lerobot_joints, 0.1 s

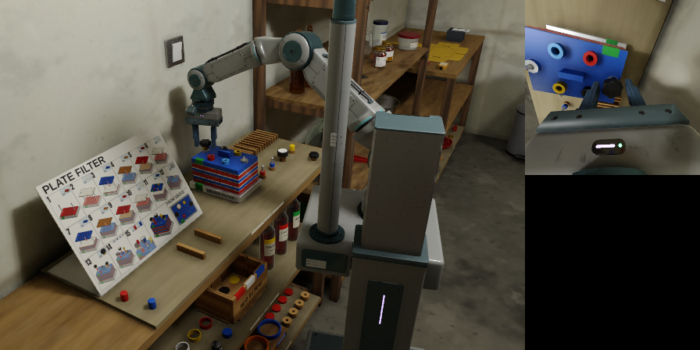R joints -62 48 13 70 -10 63 -105, 280 596 160, -1 1 -100, -2 100 1, 46. Torso joints 528. Base. Camera -1087 77 833, 85 20 -48, 23 -97 0
{"j1.pos": -62.4, "j2.pos": 48.0, "j3.pos": 12.9, "j4.pos": 69.6, "j5.pos": -10.0, "j6.pos": 63.4, "j7.pos": -105.3, "grip.pos": 42, "t1.pos": 528.0, "forward.pos": 0.0, "left.pos": 0.0, "turn_left.pos": 0.0}

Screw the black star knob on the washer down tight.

{"j1.pos": -59.4, "j2.pos": 48.4, "j3.pos": 18.5, "j4.pos": 69.9, "j5.pos": -15.0, "j6.pos": 63.7, "j7.pos": -130.2, "grip.pos": 42, "t1.pos": 527.6, "forward.pos": 0.0, "left.pos": 0.0, "turn_left.pos": 0.0}
